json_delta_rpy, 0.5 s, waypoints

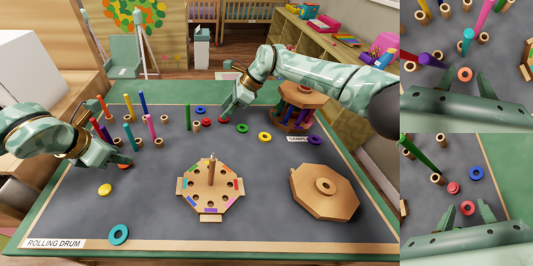R 671 -86 54, 5 49 -87, 99 -11 0, 51. L 479 216 56, 40 -29 -87, -60 -80 0, 51. Base. Head 0 46. Camera 196 0 440, 69 0 -73, 0 -100 0

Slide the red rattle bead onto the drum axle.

{"right": {"position": {"x": -0.6, "y": -1.0, "z": -29.1}, "rotation": {"roll": 0.4, "pitch": -0.3, "yaw": 0.0}}, "left": {"position": {"x": 0.0, "y": -0.1, "z": -0.1}}, "base": {"forward": -0.1, "left": 0.0, "turn_left": 0.0}}
